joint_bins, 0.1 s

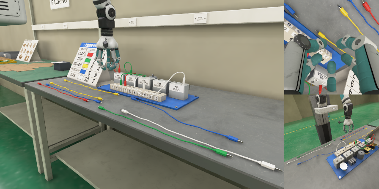R joints -2 44 107 5 28 -81, 574 26 163, 3 4 -100, 21 98 5, 39, tips 0 -27 147, 26 -8 147, 16 22 147, -16 22 147, -26 -9 147. Torso joints 851. Camera -80 -672 302, 77 57 -29, 59 -80 2

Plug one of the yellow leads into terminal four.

124 132 133 115 122 137 62 128 128 128 128 128 128 128 128 128 128 128 128 128 128 128 128
